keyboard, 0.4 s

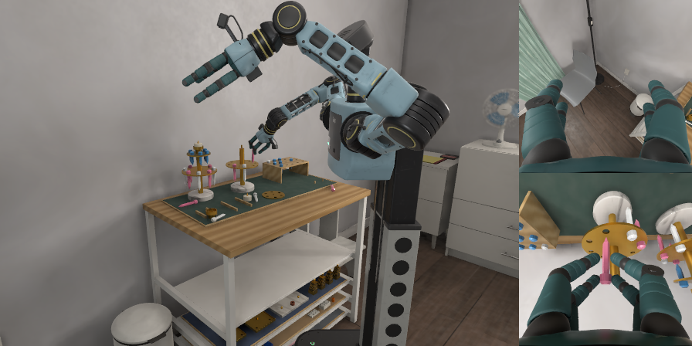R -18 377 1712, -44 74 51, -76 0 -65, 13, tips 18 -15 131, 19 14 131, -19 16 132, -19 -16 132. L -123 39 774, -84 54 1, 1 0 100, 112, tips 19 66 131, 19 -66 131, -19 -66 131, -19 66 131. Base. Camera 606, 0 28 96, 100 0 0

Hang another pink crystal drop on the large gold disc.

R> a1 f12 s1 k2 l2 middle 0 -2 -1 ring 0 1 -1
